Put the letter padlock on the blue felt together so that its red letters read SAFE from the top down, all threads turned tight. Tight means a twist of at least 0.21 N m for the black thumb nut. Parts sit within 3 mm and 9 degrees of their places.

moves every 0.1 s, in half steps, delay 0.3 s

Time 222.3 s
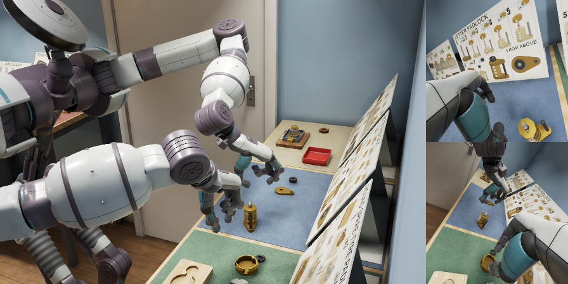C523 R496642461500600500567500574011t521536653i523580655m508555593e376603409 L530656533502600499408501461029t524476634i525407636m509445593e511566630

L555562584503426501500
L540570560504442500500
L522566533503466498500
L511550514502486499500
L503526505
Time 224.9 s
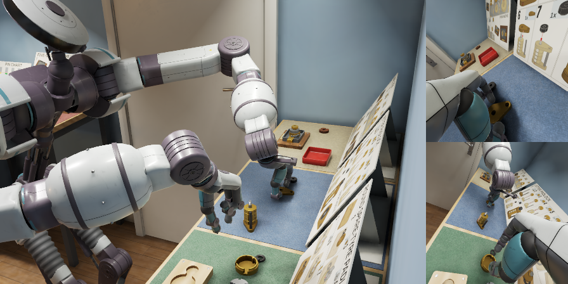C523 R497641461500600500567500574011t521536653i523580655m508555593e376603409 L547680555501600502453502412029t524476634i524407636m509445593e514582632

hold
hold
hold
hold
hold
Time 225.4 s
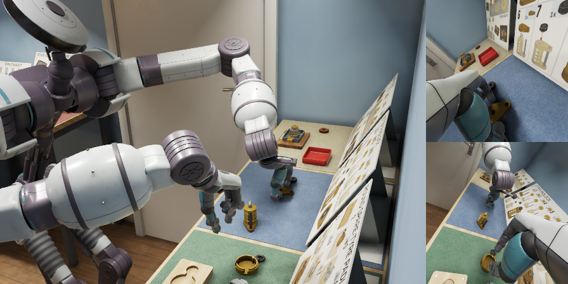C523 R496641461500600500567500574011t521536653i523580655m508555593e376603409 L547680555501600502453502412029t524476634i524407636m509445593e514582632

L501502502500498500500
L502504503t500498499i500502499
Lt500495499i500504499
L501502502501500502500
L500502500t500495500i501505500
Lt500501500i501505500
Li500505500
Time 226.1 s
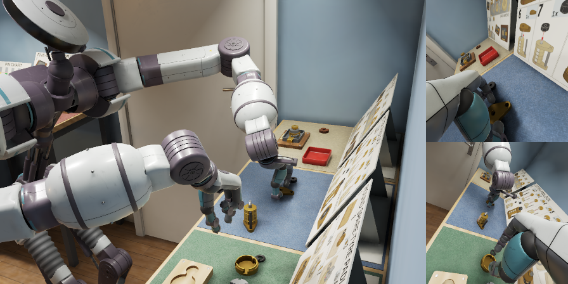C523 R496641461500600500567500574011t521536653i523580655m508555593e376603409 L547680555501600502454502411024t524473633i525410635m509445593e514582632

L500504500t500500499i500501499
Lt501491498i501506498m500501497
Lt501484496i502512495m500501496
L500502500t502483495i503514494
Lt502482495i503516494m500500496
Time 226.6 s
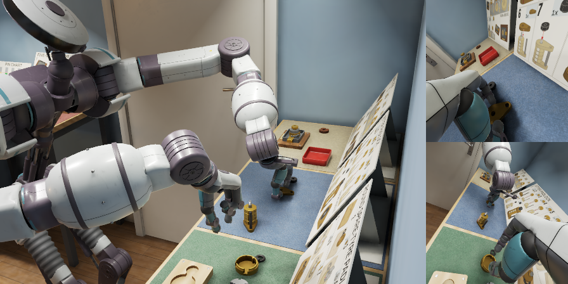C523 R496641461500600500567500574011t521536653i523580655m508555593e376603409 L547681555501600502454502411021t524472633i525414634m509445592e514582632

Lm500500496
Li502517494m500500496
Lm500500496
hold
L500496500m500500496
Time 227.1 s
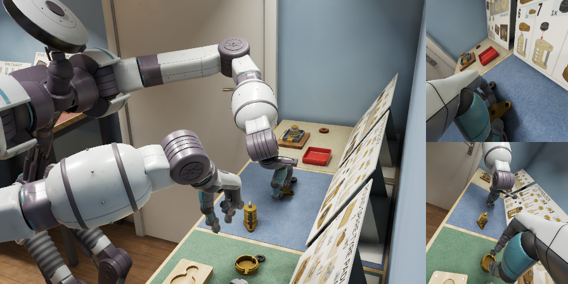C523 R496641461500600500567500574011t521536653i523580655m508555593e376603409 L547680555501600502454502411019t524470633i526414635m509446585e514582632

L500474500500504500500
L496446493500514500500
L488420479500536500500m500499498e490454522
L475412461500556500500e488446519
L459420436500572500500e489452513
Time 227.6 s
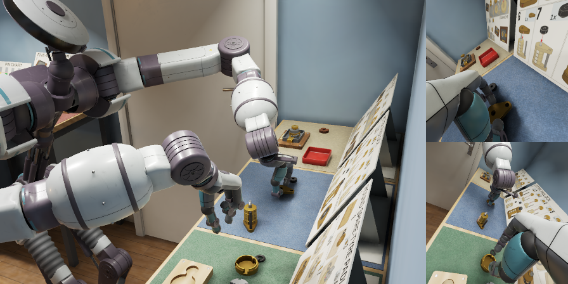C523 R497642461500600500567500574011t521536653i523580655m508555593e376603409 L547675555500600502450502414019t524471634i525415635m509446580e513580634

L447444415500580500500e493462500
L442464399500582500500e497470488
L442484399500580500500e499480479
L445496407498572501500e501492478
L453500421497556502500e502496480
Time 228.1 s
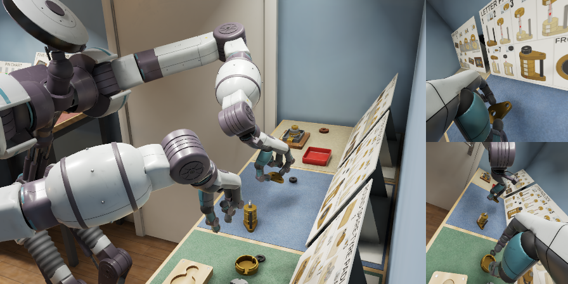C523 R496642461500600500567500574011t521536653i523580655m508555593e376603409 L534657534502600502405502469020t524471634i525415635m509445579e511568635

L464502440496534500500e503496473
L475502459496516500500e503500473
L489500478e502502487
Le501504497
L500500500
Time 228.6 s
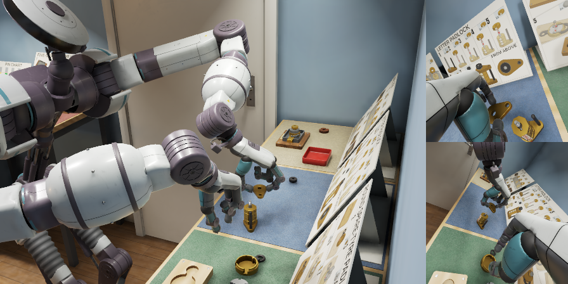C523 R497641461500600500567500574011t521536653i523580655m508555593e376603409 L524657518502600501400502505020t525471634i525415635m509445579e512566627

hold
hold
hold
L498500497
L494500494
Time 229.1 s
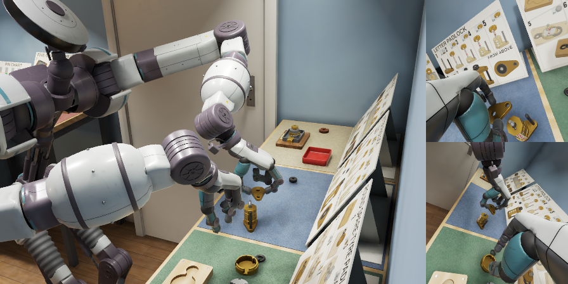C523 R497642461500600500567500574011t521536653i523580655m508555593e376603409 L524657517502600500400502505020t525471634i525415635m509445579e512566627

L491502493
L491502493498498501500
L491502493
L491502493
L491502493
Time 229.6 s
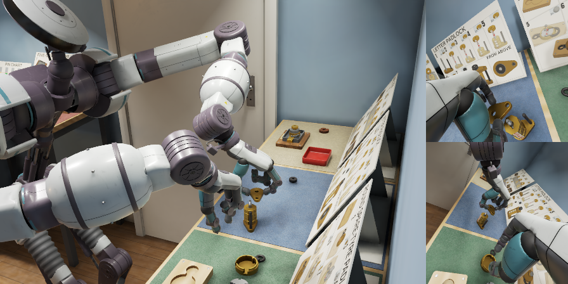C523 R497642461500600500567500574011t521536653i523580655m508555593e376603409 L522658515502600499400502504020t525471634i525415635m509445579e512567626

L491502493
L491502493498500501500
L490502492
L490502492
L490502492498500501500
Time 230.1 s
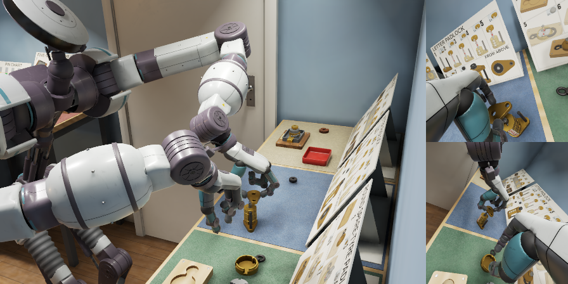C523 R497642461500600500567500574011t521536653i523580655m508555593e376603409 L520659513501600498400501504020t525471634i525415635m509445579e512568624

L491502493
L491502493
L495506496500498500500
L499510498e500498493
L500512500
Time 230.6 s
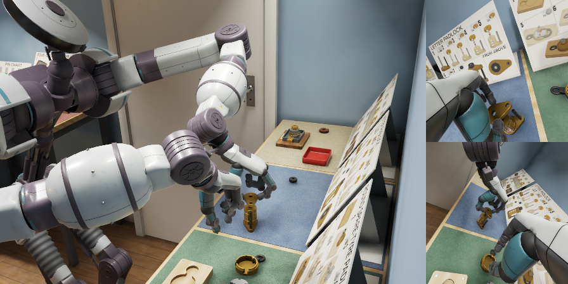C523 R497642461500600500567500574011t521536653i523580655m508555593e376603409 L517659512501600497400501504020t525471634i525415635m509445579e513568622

L500510500
L501510502
L501510502
L500510500
L500512500
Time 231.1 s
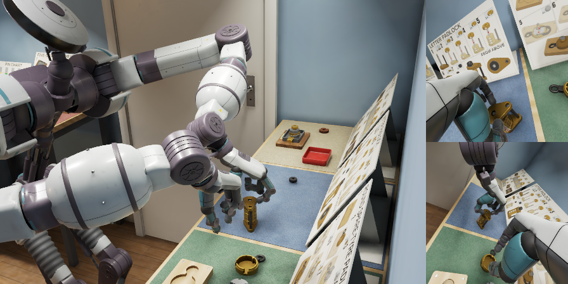C523 R497641461500600500567500574011t521536653i523580655m508555593e376603409 L517663511501600498400501503020t525471634i525415635m509445579e513569620

L500512500
L500510500
L500510500
L500510500
L500498500
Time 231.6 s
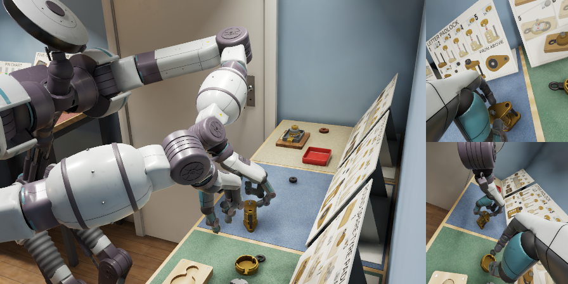C523 R497642461500600500567500574011t521536653i523580655m508555593e376603409 L517666511501600498400501503020t525471634i525415635m509445579e513571620

hold
L500500500
hold
hold
hold
